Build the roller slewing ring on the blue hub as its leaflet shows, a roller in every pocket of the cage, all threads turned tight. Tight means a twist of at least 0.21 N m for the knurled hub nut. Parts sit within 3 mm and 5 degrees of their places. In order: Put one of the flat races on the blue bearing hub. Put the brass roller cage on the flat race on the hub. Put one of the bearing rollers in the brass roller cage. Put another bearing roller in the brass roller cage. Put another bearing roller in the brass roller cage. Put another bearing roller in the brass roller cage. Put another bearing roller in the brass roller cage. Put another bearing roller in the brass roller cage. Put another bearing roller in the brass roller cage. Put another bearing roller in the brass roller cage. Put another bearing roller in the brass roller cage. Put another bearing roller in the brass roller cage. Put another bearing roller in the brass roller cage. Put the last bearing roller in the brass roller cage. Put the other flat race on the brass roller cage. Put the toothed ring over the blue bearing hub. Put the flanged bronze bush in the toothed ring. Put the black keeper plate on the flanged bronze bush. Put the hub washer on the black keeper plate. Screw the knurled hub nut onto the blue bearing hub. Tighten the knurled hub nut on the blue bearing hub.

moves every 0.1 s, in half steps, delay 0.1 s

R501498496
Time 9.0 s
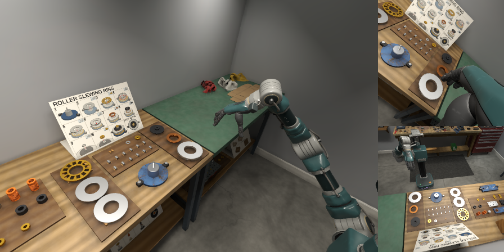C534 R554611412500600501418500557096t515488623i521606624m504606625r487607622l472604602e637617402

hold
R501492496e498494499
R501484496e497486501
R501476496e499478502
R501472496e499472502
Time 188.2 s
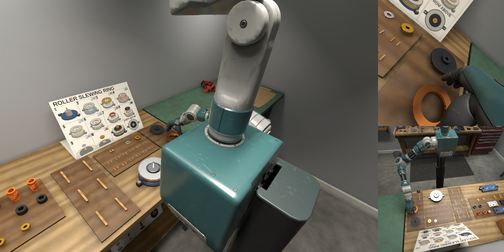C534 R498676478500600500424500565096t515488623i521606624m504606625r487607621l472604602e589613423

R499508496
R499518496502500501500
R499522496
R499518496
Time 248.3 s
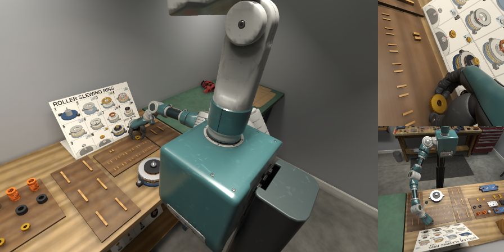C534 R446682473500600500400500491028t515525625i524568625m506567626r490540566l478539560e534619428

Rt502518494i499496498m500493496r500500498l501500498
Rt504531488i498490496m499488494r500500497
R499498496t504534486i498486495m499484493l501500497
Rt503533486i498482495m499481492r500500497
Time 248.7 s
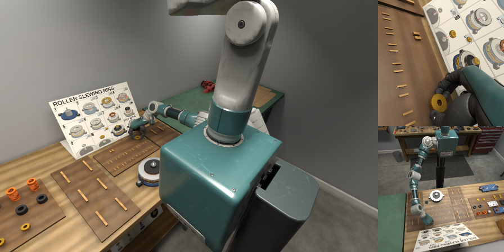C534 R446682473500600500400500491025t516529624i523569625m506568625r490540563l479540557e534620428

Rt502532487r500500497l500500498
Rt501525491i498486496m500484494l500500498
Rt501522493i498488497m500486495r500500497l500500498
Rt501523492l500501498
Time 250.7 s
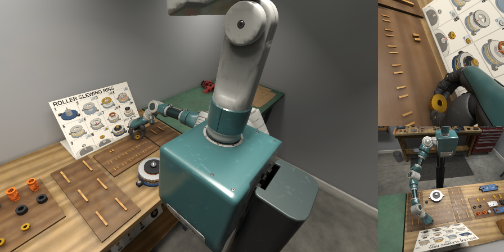C534 R446679473500600500400500491025t514528624i524568625m505568625r490543556l478542551e535619429

R526470452500476500500
R535474436500468500500t502525491i498488496
R538474428500464500500t502528489i498486495m500484493e550498508
R539474424500462500500t503531488i498484495m500482493
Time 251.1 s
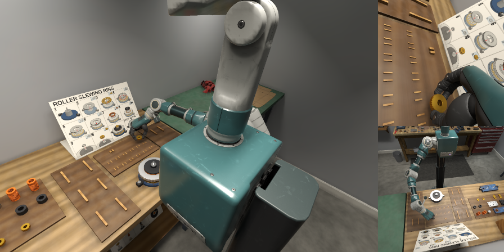C534 R452674461499600501404500471025t514528624i524567625m505568625r490543556l478542551e546619430

R540474422498460499500t503533487i498483495m500481492
R539474424498460499500
R539476424498462499500t503533486m500482492
R539474424500462500500
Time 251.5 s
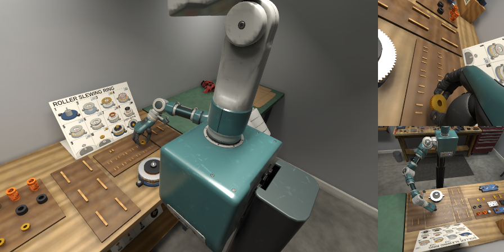C534 R460669446499600500416500445025t514528624i524567625m506567625r490543556l478542551e555619431

R539474424500462500500
R539474424500462500500
R539476424498462499500
R538474426499462497500
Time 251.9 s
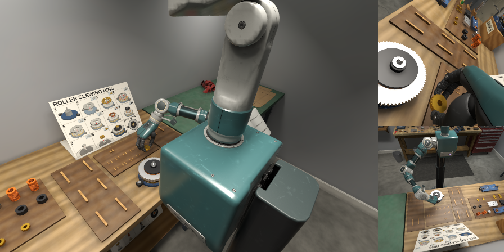C534 R468664431499600501434500425024t514528624i524567625m506568625r490543556l478542551e561618431

R536476426499460497500
R537476424500460500500e513488504
R538478426500464500500
R532490441500472500500t505533486i497484494
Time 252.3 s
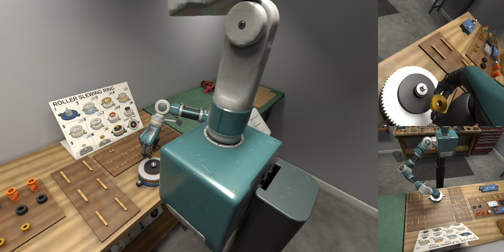C534 R476659416499600501457500410024t514528624i524567625m506568625r490543556l478542551e564616432

R522508459499474497500
R509510480498450499500
R500504494500422500500
R494500498500406500500
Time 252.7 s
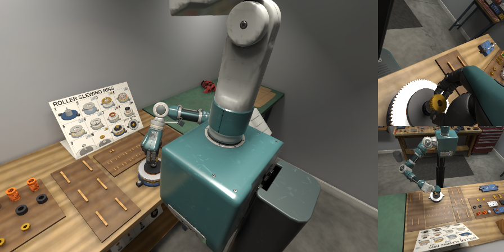C534 R479661411499600500491500400025t515528624i524567625m506567625r490543556l478542551e558617431

R497498497501402498500e413486510
R499496497501402498500e417456522
R499496497500402500500e422434527
R499498497500404500500e425426524
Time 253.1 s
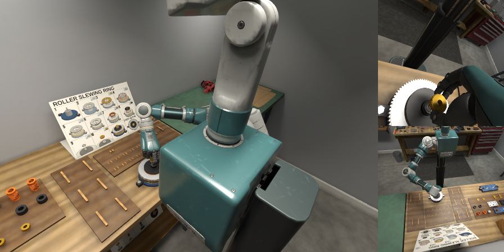C534 R478660411499600500558500418025t515528624i524567625m506567625r490543556l478542551e541610435

R499498497500404500500e427424517
R499498496500404500500e429420511
R499498496500402500500e435418506
R502500494500402500500e439414501
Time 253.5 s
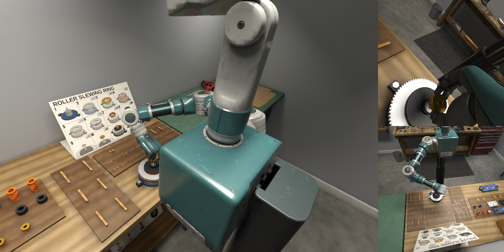C534 R478660411499600500597501474025t515528624i524567625m506567625r490543556l478542551e527594438

R501500496500410500500e445418495
R501498496500442500500e466444495
hold
hold
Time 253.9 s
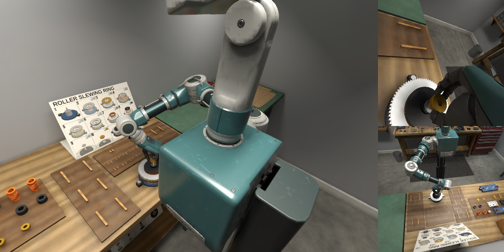C534 R478660411499600500598501518025t515528624i524567625m506567625r490543556l478542551e519582438

hold
hold
hold
R501500496
R501502496
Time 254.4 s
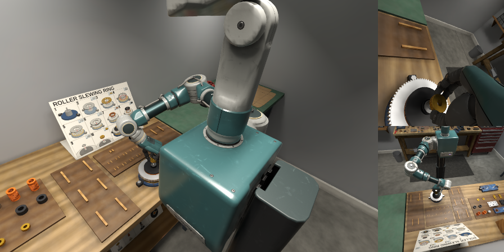C534 R478660411499600500599501517025t515528624i524567625m506567625r490543556l478542551e519582438

hold
hold
hold
R499504497
R499510497498500499500
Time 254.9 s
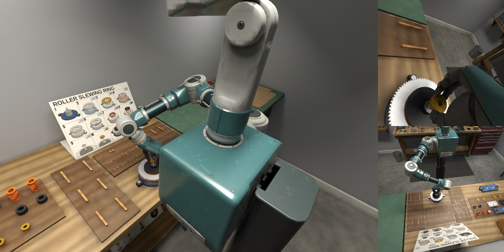C534 R478661411499600500599501517025t515528624i524567625m506567625r490543556l478542551e519582437

R499512497
R499510497
R501512498
R501512496
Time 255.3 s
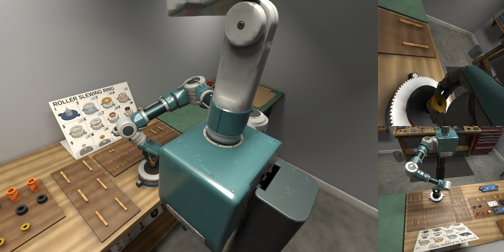C534 R478664411500600499599501517025t515528624i524567625m506567625r490543556l478542551e519584437

R501508496
hold
hold
R501502496500542500500
R501502496500582500500e527512509
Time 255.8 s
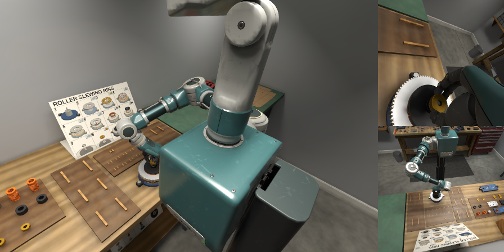C534 R478665411500600499599500515025t515528624i524567625m506567625r490543556l478542551e520585437

R501502496500604500500
R502502494500606500500
R500502494500608500500e564516516
R500502494500608500500
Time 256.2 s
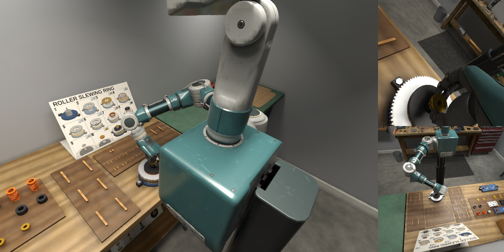C534 R478665411499600500584500446025t515527624i524567624m506567625r490543556l478542551e529588440

R500502494500608500500e581504516
R500502494499606502500
R500502494499606502500
R500502494500608500500e595496505
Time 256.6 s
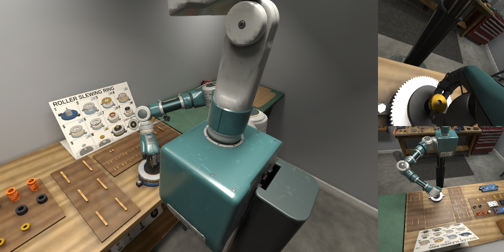C534 R478665411499600501525501403025t516527624i524567624m506566625r490543556l478542551e546589442

R499502496500608500500
R499502496500606500500t502534486m500484494
R499502496499598502500e580482494
R499502496499592502500
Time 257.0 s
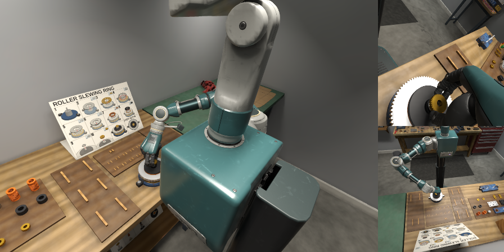C534 R478665411500600502452502412025t515527624i524566624m507566625r490543556l478542551e563586442

R499502496500584500500
R499502496500576500500
R499502496499570502500e537510489
R499502496499570502500e538530485
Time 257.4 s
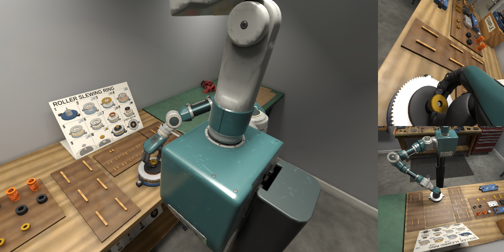C534 R478665410501600501413501452025t513527624i524566624m507567625r490543556l478542551e572584440

R501502496500570500500t506535486
R501502496502570501500
R501502496502574501500
R501502496500584500500
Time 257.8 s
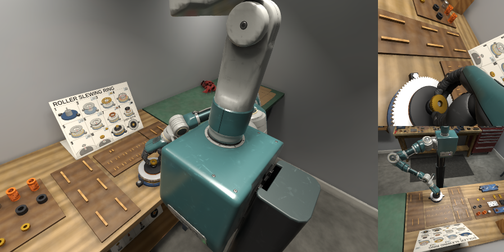C534 R478665410501600501400501498025t512527624i524566624m507567625r490543556l478542551e576591438

R499502496500594500500t508534486
R499502496500602500500
R501502496500606500500e428564494
R501502496500606500500
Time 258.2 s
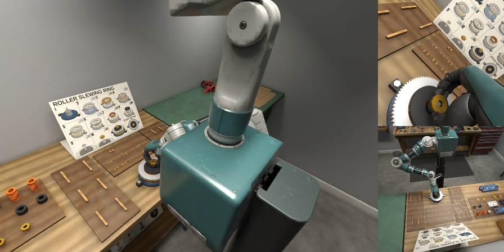C534 R478665410500600500421500561025t513527624i524566624m507567625r490543556l478542551e566603437

R501502496501606498500
R501502498501608498500
R501502496501602498500e405536482
R499502496501584498500t507535486m498483493e402470511
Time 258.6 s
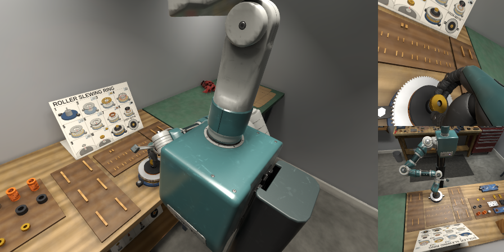C534 R478665410500600499483501599025t514527624i524566624m507567625r490543556l478542551e548616433

R501502496501568498500e412428526
R501500496501560498500e427432519
R503500499501550498500e449452509
R501500498499528497500
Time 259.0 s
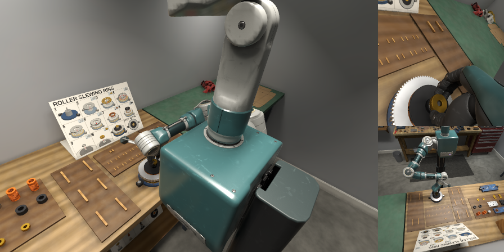C534 R478665410500600500530500595025t516528624i524567624m506567625r490543556l478542551e532603436

R501500498498510499500
hold
hold
Rt502521493i498490497m500490496
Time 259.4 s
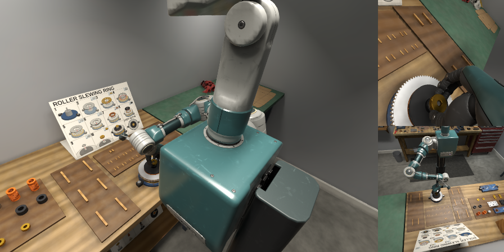C534 R478665410500600499538501593024t517527624i524567624m506566625r490543556l478542551e532603436

Rt500504499i500498499m500498499
Rt500499500i500501500m500501500
Rt500499500i500501500m500502500
Rt500499500i500502500m500502500
Rt500498500i500502500m500502500
Rt499492500i500508501m500507500r500498502l500498502
